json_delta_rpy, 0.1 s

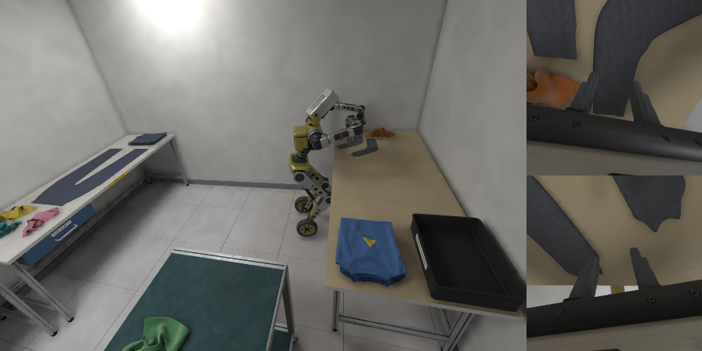R 362 70 892, -1 0 -100, 3 -100 0, 44. L 502 279 894, 0 0 -100, -95 32 0, 44. Base. Camera -172 -1970 1913, -11 84 -54, 99 5 -13

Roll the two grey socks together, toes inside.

{"right": {"position": {"x": -3.0, "y": 15.7, "z": -5.4}, "rotation": {"roll": 0.1, "pitch": -0.2, "yaw": 3.7}}, "left": {"position": {"x": 2.0, "y": 11.0, "z": -5.3}, "rotation": {"roll": 0.0, "pitch": 0.0, "yaw": 0.8}}}
